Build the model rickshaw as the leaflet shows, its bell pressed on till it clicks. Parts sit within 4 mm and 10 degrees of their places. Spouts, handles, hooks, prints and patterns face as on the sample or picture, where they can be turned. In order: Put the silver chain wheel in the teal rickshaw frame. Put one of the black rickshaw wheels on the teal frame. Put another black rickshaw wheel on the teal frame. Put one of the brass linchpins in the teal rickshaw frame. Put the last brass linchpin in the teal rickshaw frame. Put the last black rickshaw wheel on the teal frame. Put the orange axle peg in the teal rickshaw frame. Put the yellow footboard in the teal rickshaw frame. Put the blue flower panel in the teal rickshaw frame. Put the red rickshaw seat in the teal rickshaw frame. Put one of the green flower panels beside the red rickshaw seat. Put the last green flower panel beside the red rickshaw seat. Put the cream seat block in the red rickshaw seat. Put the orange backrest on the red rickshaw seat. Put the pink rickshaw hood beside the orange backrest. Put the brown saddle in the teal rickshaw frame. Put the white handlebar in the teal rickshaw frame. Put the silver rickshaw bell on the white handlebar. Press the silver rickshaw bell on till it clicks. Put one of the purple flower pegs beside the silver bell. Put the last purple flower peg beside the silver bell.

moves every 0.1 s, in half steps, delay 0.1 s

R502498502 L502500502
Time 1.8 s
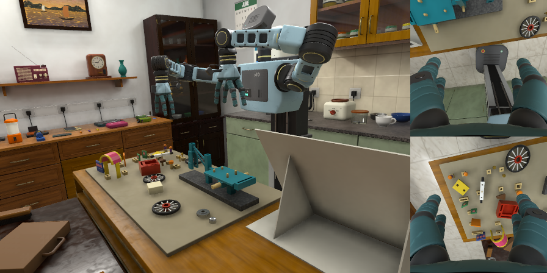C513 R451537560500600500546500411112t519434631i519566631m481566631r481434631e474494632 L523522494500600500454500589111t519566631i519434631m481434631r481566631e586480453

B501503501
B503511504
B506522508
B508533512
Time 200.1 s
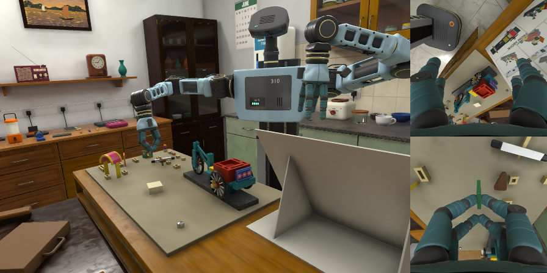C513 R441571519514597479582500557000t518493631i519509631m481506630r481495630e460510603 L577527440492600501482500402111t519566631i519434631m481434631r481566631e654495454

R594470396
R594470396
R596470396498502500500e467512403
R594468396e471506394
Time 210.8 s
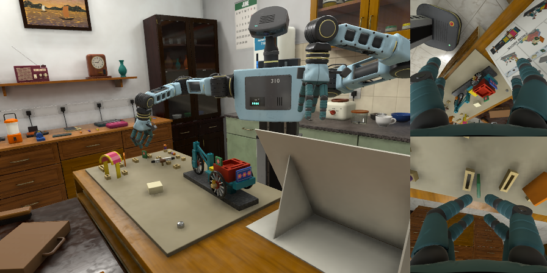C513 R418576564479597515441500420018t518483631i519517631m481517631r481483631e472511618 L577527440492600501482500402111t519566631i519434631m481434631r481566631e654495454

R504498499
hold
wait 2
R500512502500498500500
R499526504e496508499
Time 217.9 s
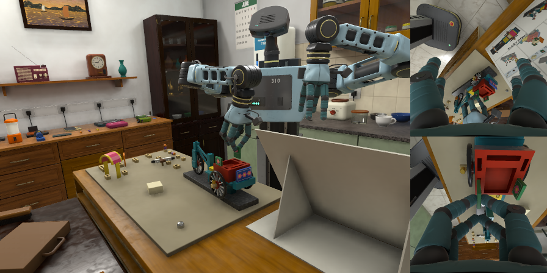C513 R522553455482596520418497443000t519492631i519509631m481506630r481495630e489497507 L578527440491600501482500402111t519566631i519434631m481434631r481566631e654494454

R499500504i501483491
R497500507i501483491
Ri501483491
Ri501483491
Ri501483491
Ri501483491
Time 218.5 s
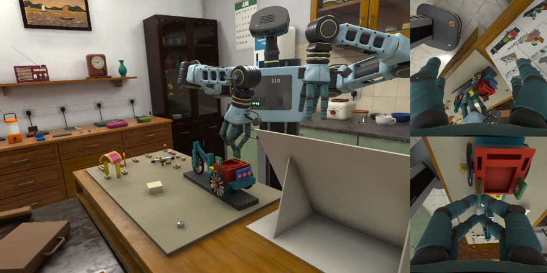C513 R522553455482596520418497443000t519492631i519509631m481506630r481495630e488497508 L578527440491600501482500402111t519566631i519434631m481434631r481566631e654494454

Ri501483491
Ri502483491
R498502500i502483491
R496506501502502498500i502483491
R498510500i502483491
R498512500i502483491
R498512502i502483491
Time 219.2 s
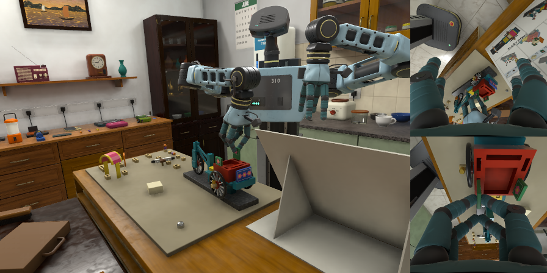C513 R521554455483596521418498443000t519492631i519509631m481506630r481495630e488498508 L578527440491600501482500402111t519566631i519434631m481434631r481566631e654494454

R498512502i502483491
R499512504i502483491
R498512502i502483491
R498512502i502483491
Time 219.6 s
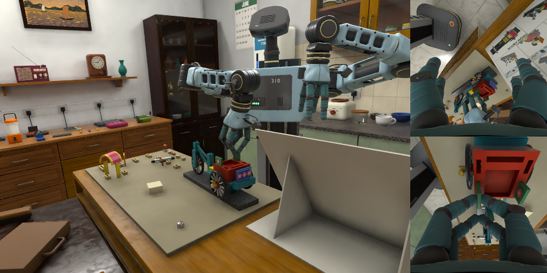C513 R521557455483596521418498443000t519492631i519509631m481506630r481495630e488499507 L578527440491600501482500402111t519566631i519434631m481434631r481566631e654494454

R498512502i502483491
Ri502483491
Ri502483491
Ri502483491
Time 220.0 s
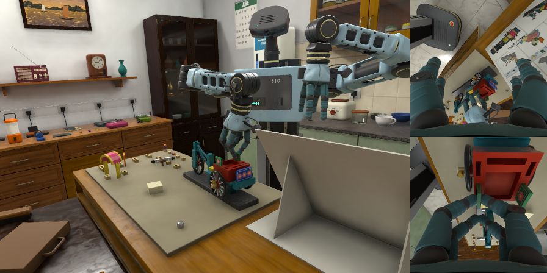C513 R521558455483596521418498443000t519492631i519509631m481506630r481495630e488500507 L578527440491600501482500402111t519566631i519434631m481434631r481566631e654494454

Ri502483491
Ri502483491
Ri502483491
Rt500506497i501489495m500492496r500508496
Rt500501499i500498499m500499499r500501499
Rt500498500i500502500m500502500r500498500
Rt500496500i500504500m500504500r500496500
Rt500493500i500506500m500507500r500493500
Ri500506500m500507501r500493501
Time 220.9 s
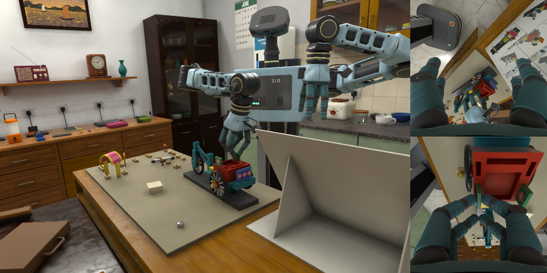C513 R521558455484596521418498443005t519490631i519511631m481508630r481492630e488500507 L578527440491600501482500402111t519566631i519434631m481434631r481566631e654494454

Ri500504500m500506501r500494501
hold
hold
hold
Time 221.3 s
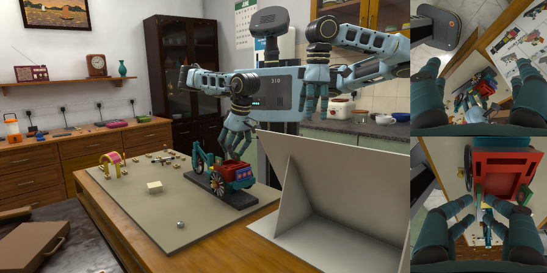C513 R521558455484596521418498443016t519484631i519516631m481515631r481485631e488500507 L578527440491600501482500402111t519566631i519434631m481434631r481566631e654494454

R500480502m500501500r500499500
R498460500500498498500t500494500i500506500m500507500r500493500
R476448503501488494500t500482500i500518500m500519500r500481500e488476513
R448452506500474492500t500479500i500521500m500522500r500478500e468476525
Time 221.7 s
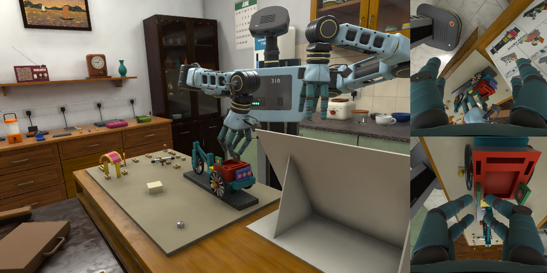C513 R521556455484596521418498443018t519483631i519517631m481517631r481483631e488499507 L578527440491600501482500402111t519566631i519434631m481434631r481566631e654494454

R421466512500464488500t500484500
R405482515499456486500
R398492518499454486500
R398498518499454486500
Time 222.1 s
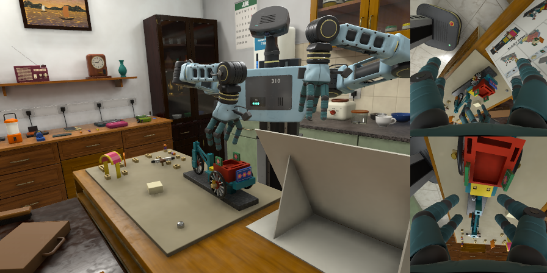C513 R511550455486597518428503430058t519462631i519537631m481537631r481463631e481496512 L578527440491600501482500402111t519566631i519434631m481434631r481566631e654494454

R398500518500454488500
R398500518498452488500
R396500519498452488500e451506550
R396500519498452488500e456506547
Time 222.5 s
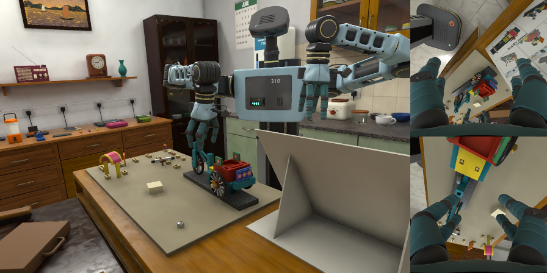C513 R495550458489598514449507414060t519462631i519538631m481538631r481462631e471498521 L578527440491600501482500402111t519566631i519434631m481434631r481566631e654494454

R398506518496452489500e460506547
R400516518496452491500
R403530517496452491500
R409542516496452491500
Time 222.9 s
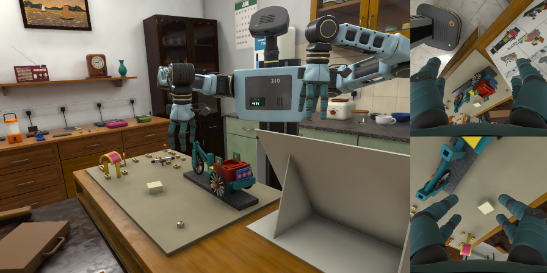C513 R478551460493599510475508404060t519462631i519538631m481538631r481462631e463499529 L578527440491600501482500402111t519566631i519434631m481434631r481566631e654494454

R415554515494452491500
R423564513495452493500
R431574514495452493500
R439578512493452493500
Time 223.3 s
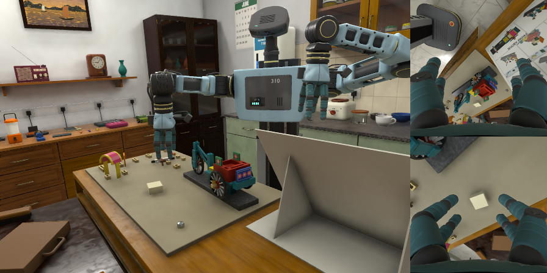C513 R464559462496600506502506400060t519462631i519538631m481538631r481462631e459504535 L577527440491600501482500402111t519566631i519434631m481434631r481566631e654494454

R445580511493454493500
R453576511493458495500
R467570509495468497500
R481558506496478499500e498520502
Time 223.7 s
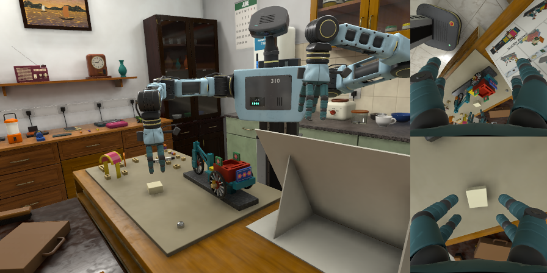C513 R455572463500600502527502404060t519462631i519538631m481538631r481462631e456510539 L577527440491600501482500402111t519566631i519434631m481434631r481566631e654494454

R493538504
hold
R500506502
hold
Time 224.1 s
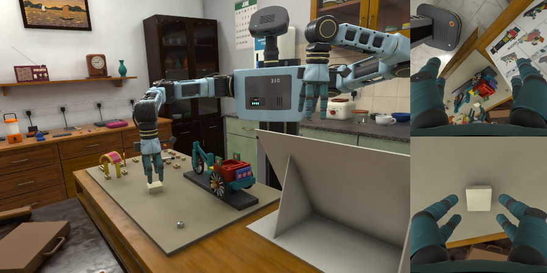C513 R452579464500600500536500407060t519462631i519538631m481538631r481462631e456513540 L577527440492600501482500402111t519566631i519434631m481434631r481566631e654494454

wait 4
R502498502
R504498501
hold
R502498502
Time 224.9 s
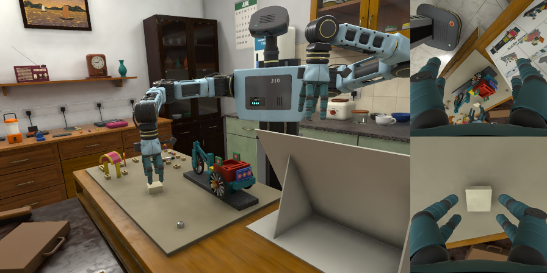C513 R452580464500600500536500407060t519462631i519538631m481538631r481462631e456513539 L577527440492600501482500402111t519566631i519434631m481434631r481566631e654494454

hold
hold
R500512502
R498526502500498498500
R498536502
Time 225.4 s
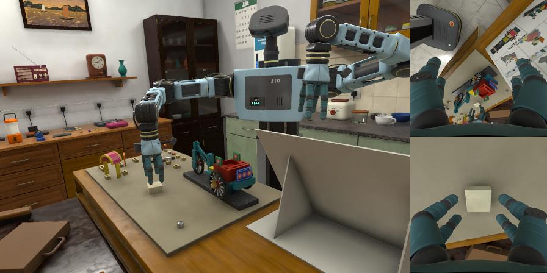C513 R452581464500600500536500407060t519462631i519538631m481538631r481462631e456513539 L577527440492600501482500402111t519566631i519434631m481434631r481566631e654494454

R500536502
R502530502
R502524502
hold
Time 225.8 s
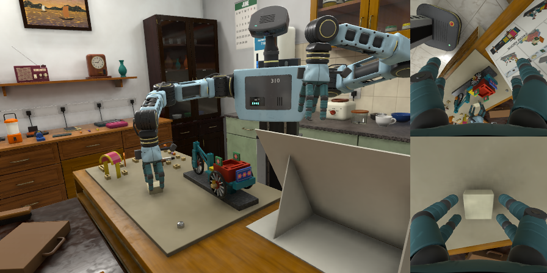C513 R452586464501600500537500407060t519462631i519538631m481538631r481462631e457516539 L577527440492600501482500402111t519566631i519434631m481434631r481566631e654494454

hold
hold
Rt500505500i500495500m500495500r500505500
hold
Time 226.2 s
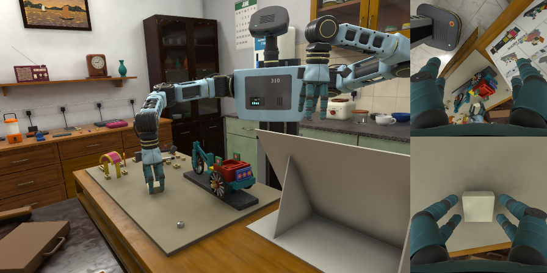C513 R452588464501600500537500407060t519462631i519538631m481538631r481462631e457516539 L577527440492600501482500402111t519566631i519434631m481434631r481566631e654494454

Rt500505500i500495500m500495500r500505500
Rt500505500i500495500m500495500r500505500
Rt500505500i500495500m500495500r500505500
Rt500505500i500495500m500495500r500505500
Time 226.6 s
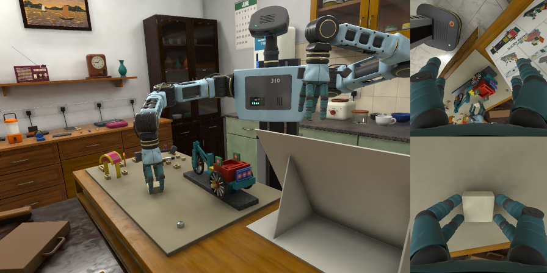C513 R452588464501600500537500407048t519468631i519532631m481532631r481468631e457516539 L577527440492600501482500402111t519566631i519434631m481434631r481566631e654494454

Rt500499500i500499500m500499500r500501500
Rt500504500i500492499m500492499r500507499
Rt500510498i500484497m500484497r500515497
Rt500515496i500478494m500479494r500521494
hold
Rt500513497
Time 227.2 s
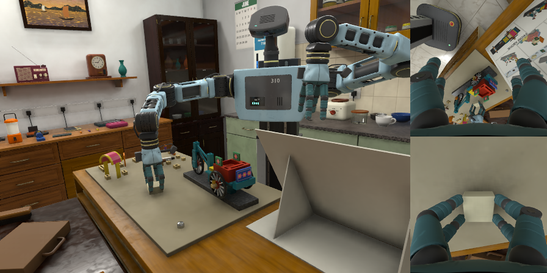C513 R452588464501600500537500407043t519471631i519530631m481530631r481470631e457516539 L577527440492600501482500402111t519566631i519434631m481434631r481566631e654494454

hold
Rr500519495
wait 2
R503478504
R507454507
R519428513500498500500
R533410522500496500500e490460522 Le498502498
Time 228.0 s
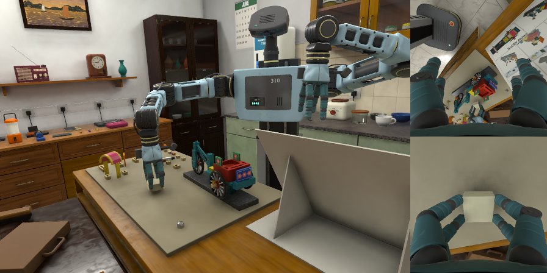C513 R453584464501600500537500407043t519471631i519530631m481530631r481470631e456515539 L577527440492600501482500402111t519566631i519434631m481434631r481566631e654494454

R549396529500494500500
R562386535500492500500
R569380539500492500500
R575378540502492500500
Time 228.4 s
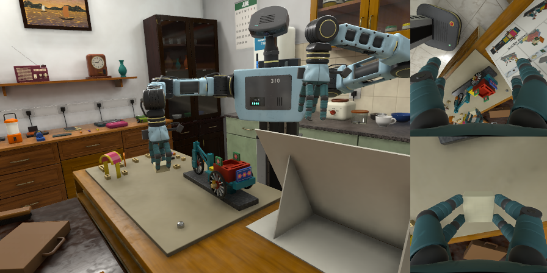C513 R460567468500600499540499408043t519471631i519530631m481530631r481470631e454509544 L577527440492600501482500402111t519566631i519434631m481434631r481566631e654494454

R584386534502492498500
R599396525502492498500e509458492
R614420508502492498500e517462470
R627444493502492500500e525464450
